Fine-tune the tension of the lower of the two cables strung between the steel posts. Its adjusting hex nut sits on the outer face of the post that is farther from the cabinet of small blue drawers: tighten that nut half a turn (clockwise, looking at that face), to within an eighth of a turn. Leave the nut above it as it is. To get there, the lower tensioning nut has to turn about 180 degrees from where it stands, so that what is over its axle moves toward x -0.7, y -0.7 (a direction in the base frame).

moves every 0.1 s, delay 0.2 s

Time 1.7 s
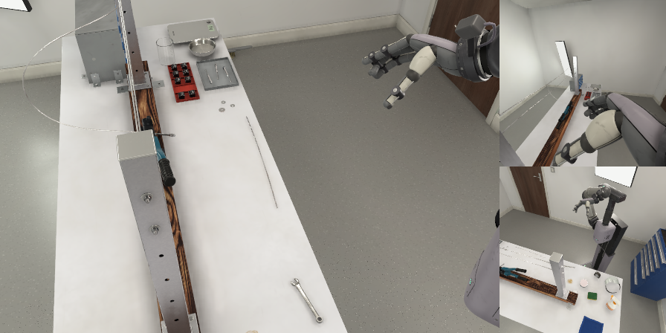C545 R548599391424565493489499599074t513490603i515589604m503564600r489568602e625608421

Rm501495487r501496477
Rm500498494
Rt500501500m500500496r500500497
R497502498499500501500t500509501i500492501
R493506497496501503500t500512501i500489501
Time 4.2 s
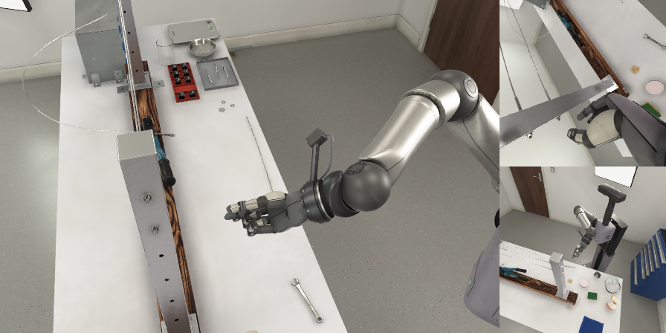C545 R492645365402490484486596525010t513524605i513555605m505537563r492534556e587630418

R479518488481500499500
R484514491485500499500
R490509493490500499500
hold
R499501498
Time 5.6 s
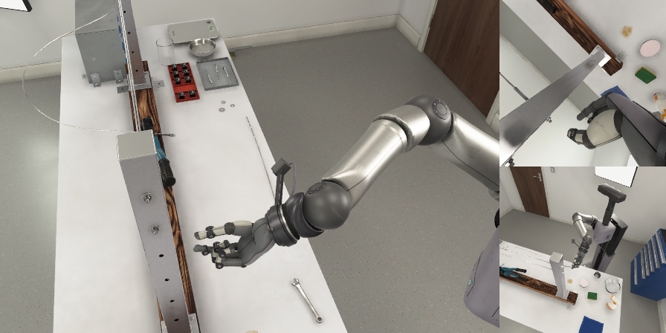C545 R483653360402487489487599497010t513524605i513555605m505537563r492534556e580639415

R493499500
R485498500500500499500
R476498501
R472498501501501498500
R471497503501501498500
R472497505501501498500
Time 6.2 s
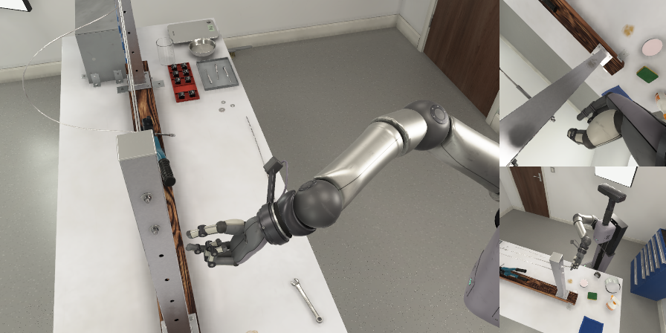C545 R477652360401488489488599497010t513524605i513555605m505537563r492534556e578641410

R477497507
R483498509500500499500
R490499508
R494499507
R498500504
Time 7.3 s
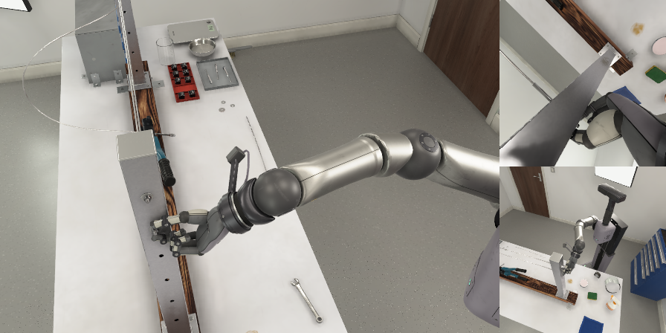C545 R466652364401491489491600498010t513523605i513555605m505537563r492534556e574647402

Rt501505500i501494500
Rt501505500i501493500
Rt501501500i501495500
Rt501505498i501493497m500500499r500500499
Rt502509497i502490496m500500497r500500497
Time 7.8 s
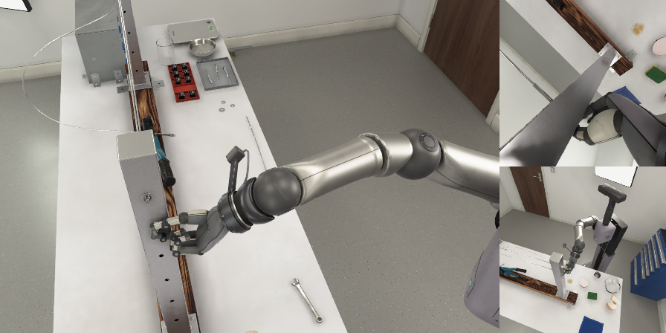C545 R466652364401491489491600497003t512529605i513551607m505537563r492534556e574647402

Rt502512496i502488495
Rm500500497
Rt502511496i502489496m500500497r500500498
Rr500500498
R500499504499501504500m500500497r500500498
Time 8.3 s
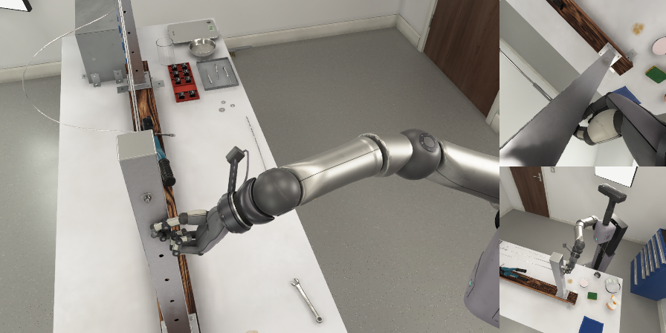C545 R466652364401491489491600497000t512530604i513548605m505537560r492534553e574647402

R499500504497502511500
R499501504495503519500m500500497r500500498
R499503504493504524500
R499504504492503527500e499507518
R498504504491502528500m500500498r500501498e495519515
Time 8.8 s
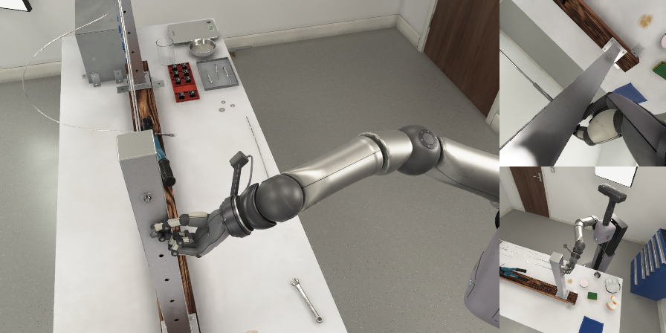C545 R465652364402480491481598495000t512531604i513549605m505537556r492534551e575647406

R498504504491501530500
R497504504491501531500
R497503503491500531500
R496503503491500531500t502510497m500501499r500501499
R496502504492500529500
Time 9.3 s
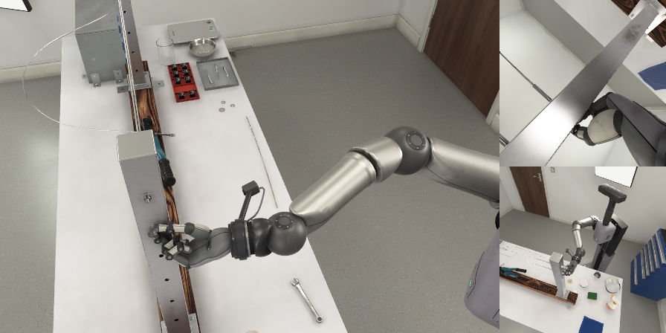C545 R465652364418443499443581486000t512531604i513549605m506537554r492535548e573655411

R497502504493500527500
R498501504495500521500
R499501504
hold
R500499504499501502500
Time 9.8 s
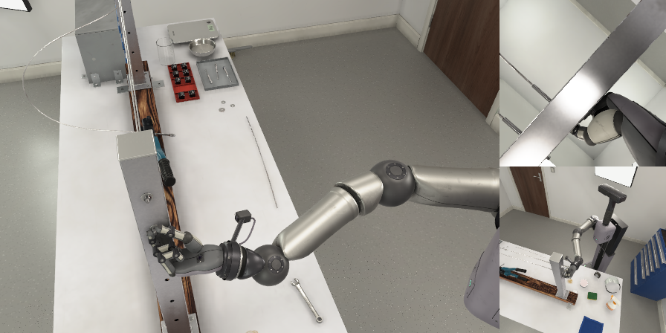C545 R465652364447416506417551478000t512530604i513548605m506538553r492536547e569671406

hold
hold
R501499503t502508498i501492498
R501499501t500503499i500497499
R501499500t500499500i500501500
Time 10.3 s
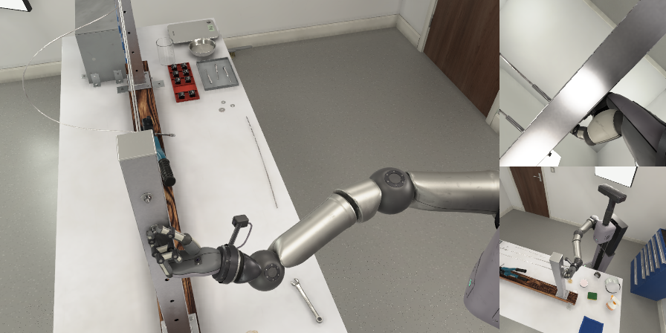C545 R465653364451413507414547478000t512530604i513548605m506538553r492536547e569673404

R502499499500500499500t500498500i500502500
R503498499502500491500t500497500i500503500
R504497499505500482500t500496500i500504500
R505496499507500474500
R505495499509500469500
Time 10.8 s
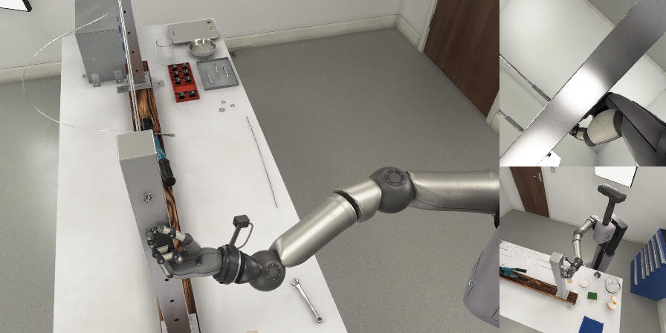C545 R465653364446416506417552479004t511528604i513551605m506538553r492536547e569670407

R505495499509500465500
R505495499510499463500
R505495500510498463500m500500502r500499502e511456493
R504494500510497465500e508469486
R503494500509496467500t501499500i500501500r500499503
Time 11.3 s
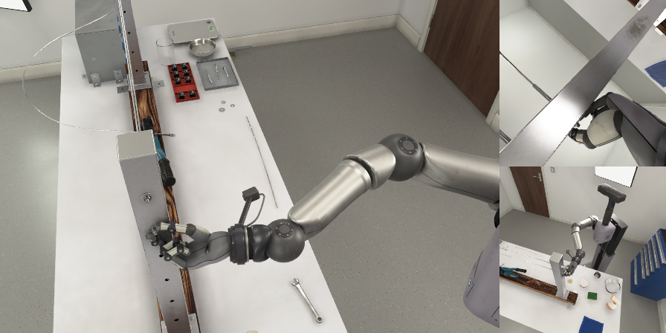C545 R465652364414449498450586488009t511525604i513554605m506538553r492536547e573652410

R502495500508496470500m500500502
R502498500505496479500
R502500499
hold
Rm500499503r500500502
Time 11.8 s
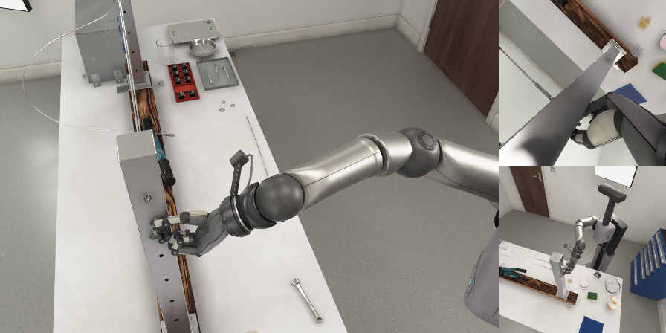C545 R466651364401489490489599497010t512524604i513555605m506538555r492535550e574647402

Rr500499503
Rm500500503r500499504
R501499501t500504500i500495500m500500505r500499504
R500499504
R500499505t500504500i500495500r500500501
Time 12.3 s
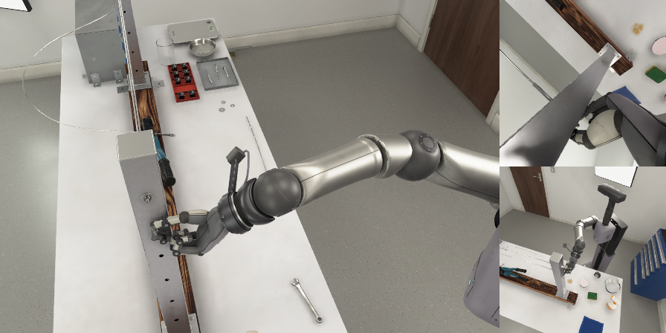C545 R466652364401491490491600498009t512524604i513555605m506537558r492534553e574647402

Rt501504500i501494500
Rt501502500i501495499
Rt501506498i501491497m500500498r500500498
Rt502510496i502488495m500500497
Rr500500497
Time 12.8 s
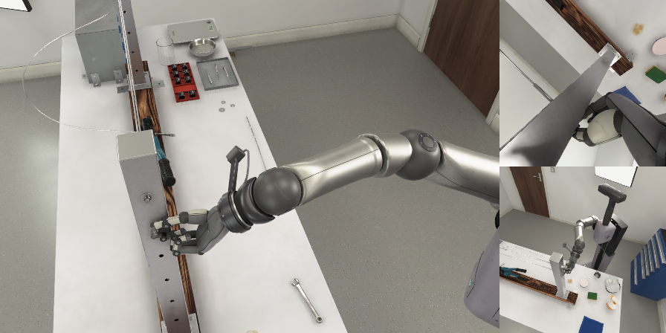C545 R466652364401491489491600498004t512527605i513551606m506537563r492534556e574647402

Rt502510497i502488496m500500497
Rm500500497r500500498
Rr500500498
Rm500500497r500500498
R500499504500501501500
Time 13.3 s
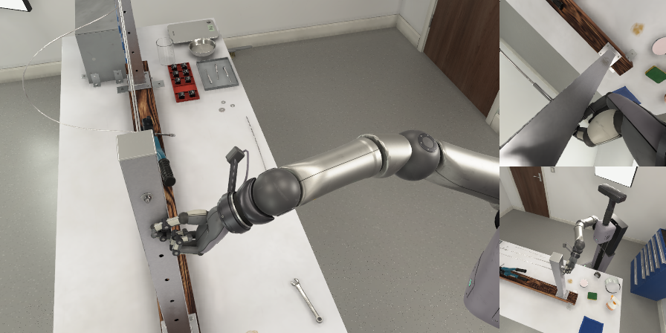C545 R466652364401491489491600498000t512530604i513548605m506537558r492534552e574647402

R500499504498502508500m500500498r500500498
R499500504496503515500m500500498r500500498
R499502504494503522500
R499503505493503526500m500500498r500501498
R499504504491502528500
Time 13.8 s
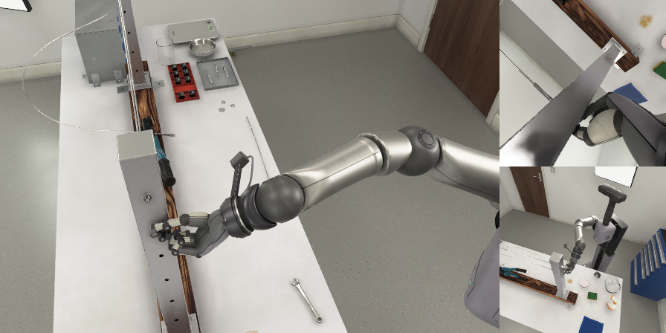C545 R465652364403477492477597495000t512531604i513549605m506537555r492534549e575647406

R498504504491501529500
R497503504491501530500
R497503503491500531500m500501499r500501499
R497502503491500531500
R497502503491500530500
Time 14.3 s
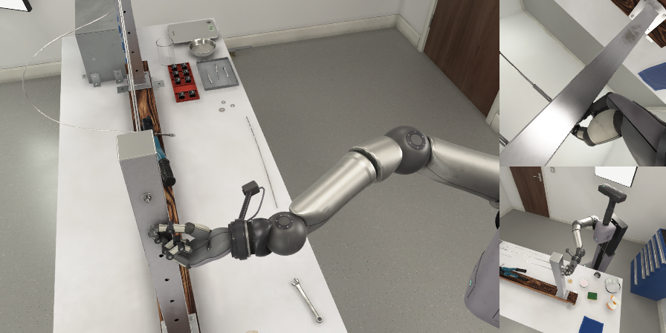C545 R465652364418443499443581486000t512530604i513548605m506537553r492535548e573653411

R497502504492500528500
R497501504493500525500
R498501504496500517500
hold
R500499504
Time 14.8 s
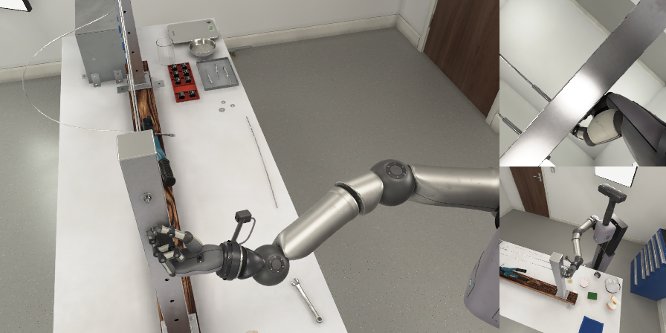C545 R465653364448415506416549478001t512530604i513548605m506538553r492536547e569672405

hold
hold
R501499503t501505499i501494498
R501499501t499500500i500499500
R502498500t500498500i500502500
R502498499500501499500t500497500i500503500
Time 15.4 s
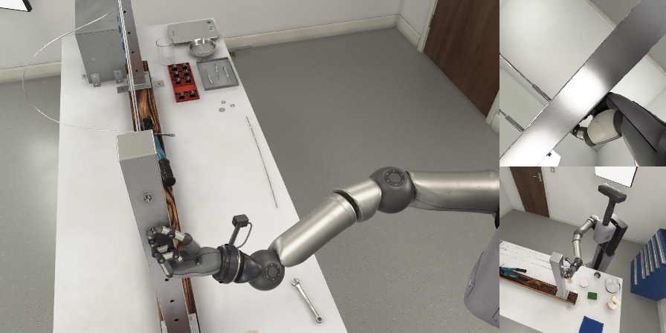C545 R465653364451413506415547478001t512529604i513549605m506538553r492536547e569672404

R503498498502501491500t501496500i500504500
R504497499504501482500t500497500
R505496499507500474500t500498500i499503500m500500501
R506495499508499469500t500499500i499502500m500500502r500499502
R505495499509499466500
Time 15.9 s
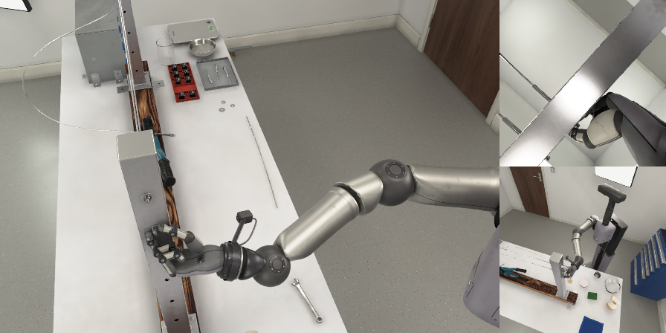C545 R465652364440420505421558481007t512526604i513553606m506538553r492536547e569670406

R505495499510499464500t500499500i500501500r500499504
R504495500510498464500m500499503r500499505
R504494500510497465500t501498501r500499505
R503494500509496467500m499499506r500499504
R503495500508496470500
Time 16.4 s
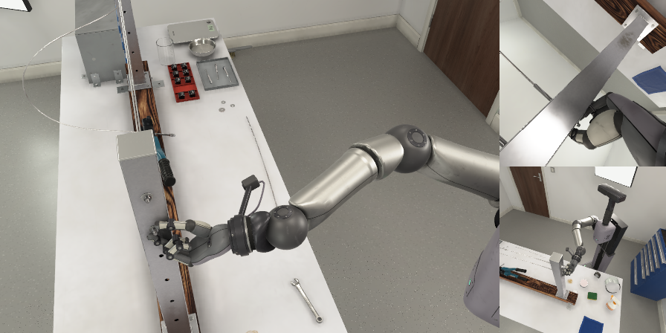C545 R465652364409458496459591491009t512525604i513555606m506538556r492534551e573651410

R502497499505496478500
Rm500500502
hold
Rr500500501
Rm500500501
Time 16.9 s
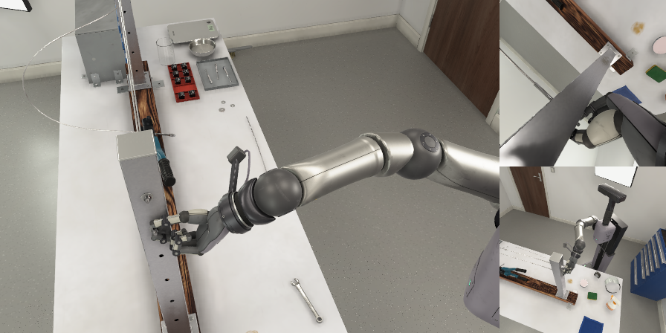C545 R466651364401491490491600497010t513523605i513555606m505537561r492533554e574647401

hold
R501500501t500507500i501494500m500500501
R500500503
R500500505i501494500
Rt500507499i500498499
Rt501505498i501494498
Rt501509497i501490497m500500498r500501498
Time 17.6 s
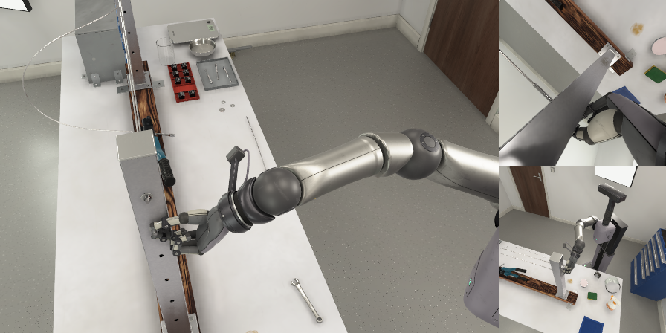C545 R466652364401491489491600497004t512528605i513552606m505537562r492533555e574647402

Rt502511496i502487496m500500497r500500497
hold
Rt502511496m500500497r500500498
Ri502489496m500500497r500500498
Rr500500498
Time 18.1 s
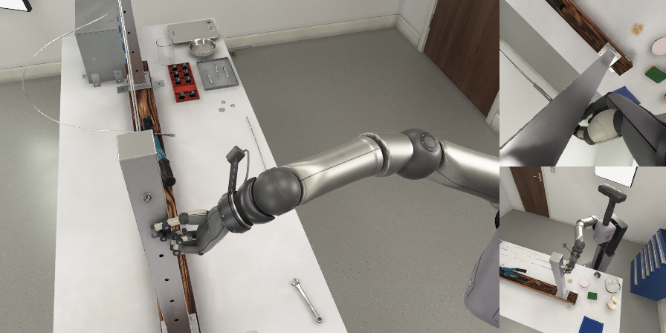C545 R466652364401491489491600497000t511530604i513549605m505537560r492533553e574647402

hold
R500499504500501501500m500500497r500500498
R500500504499502507500
R500501504497503515500
R499502504494503521500m500500498r500501498e503500523
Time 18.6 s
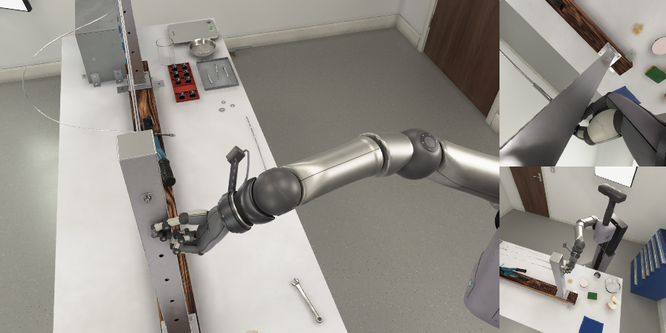C545 R466652364401489490489599497000t512531604i513549605m505537555r492534550e574647403

R499503504492503525500e500505521
R498504504491502528500
R498504504491502530500
R497504503491501531500t502510497m500501499r500501499
R497504503491500531500
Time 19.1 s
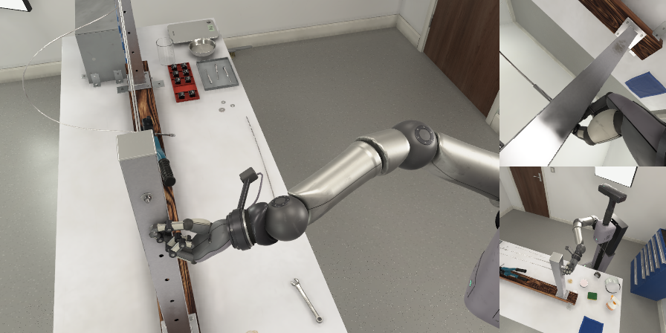C545 R466652364409459496459591490000t511531604i513549605m505537554r492535548e575648409

R497503503491500531500
R497502503492500530500
R497502503493500528500
R497501504494500525500
R498501504495500518500
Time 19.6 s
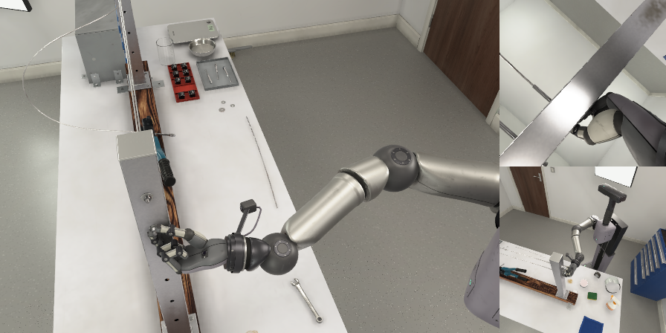C545 R465652364438422504423560480000t511531604i513549605m506538553r492536547e570667409

R499500504
R500499504
hold
hold
R500499503t502509497i502491497r500501500
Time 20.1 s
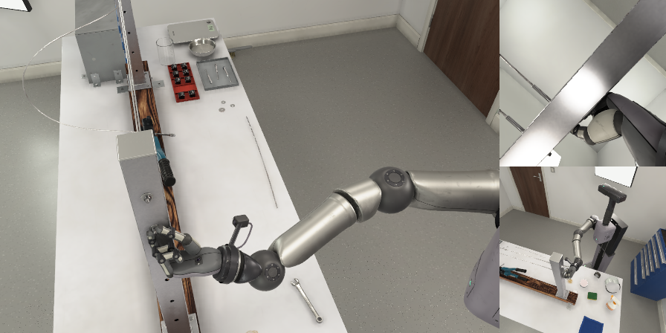C545 R465653364451413507414547478000t511531604i513549605m506538553r492536547e569672404

R501499501t501503499i501497499r500501500
R501499500t500499500i500501500r500499500
R501499499t500498500i500502500r500499500
R502498498t500497500i499503500
R502498496t500496500i499504500
R505498494501500498500t500489500i499512500m500500503r500499503
R508499490502500494500t501481500i500519500m500499505r500499504
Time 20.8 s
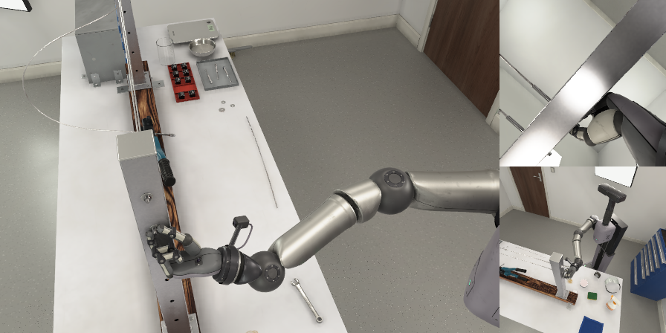C545 R465653364451413507414546478004t512528604i513551605m506538553r492535547e569673403

R517498488503500488500t501482500i500518500m500497505r500499505
R526497486505500481500t501487500i500511500m500499506r500499505
R538495488507500475500m500500505r500500505
R548495490508500470500
R555496494509499468500
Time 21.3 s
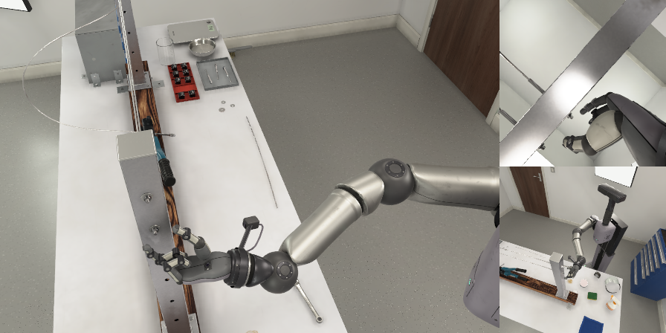C545 R469652360441420505420557480032t512509604i513571605m506536558r492534552e570669408

R557497498509499468500
R551497501508499473500
R541497502507499479500
R526498501504499487500
hold
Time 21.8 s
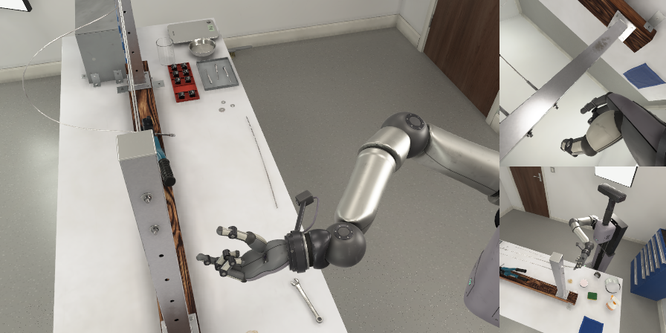C545 R490652358412452497452587488035t513506604i512572605m505537562r492534555e576652422

hold
R500499499500500499500
hold
hold
hold
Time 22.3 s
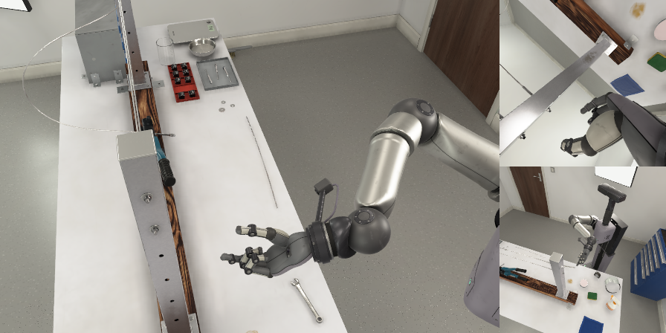C545 R496652358407463495463593490035t513506604i512572605m505537562r492534555e579647425

R501500500
hold
hold
hold
hold
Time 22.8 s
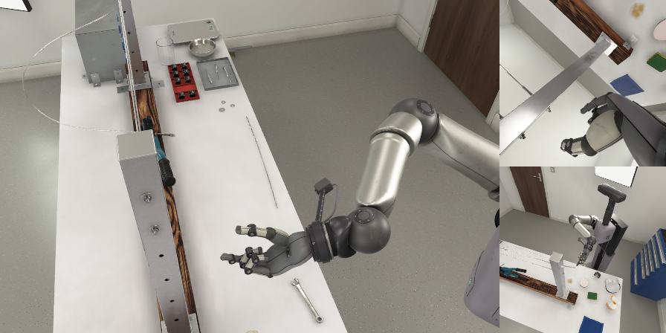C545 R496652358407463494463593490035t513506604i512572605m505537562r492534555e579647425

hold
hold
hold
hold
hold
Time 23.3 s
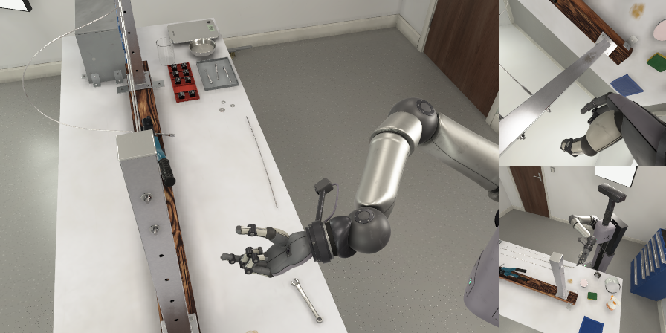C545 R496652358407463495463593490035t513506604i513572605m505537562r492534555e579647425

done
